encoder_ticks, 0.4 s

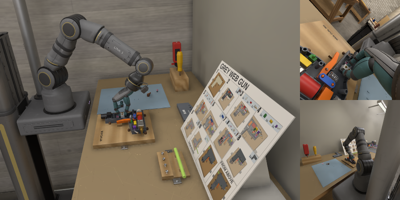R joints 27 30 6 96 -15 90 164, 353 -178 42, 0 0 -100, -100 0 0, 3, tips 13 28 104, 13 50 106, 5 38 52. Torso joints 526. Base. Camera 399 -1132 535, 7 90 -42, 99 -10 -6
2358,2390,2114,3136,1874,3069,3911,3,13,28,104,13,50,106,5,38,52,526,0,0,2048

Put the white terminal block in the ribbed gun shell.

2358,2388,2114,3139,1874,3067,3912,2,13,28,104,13,51,106,5,38,52,526,0,0,2048
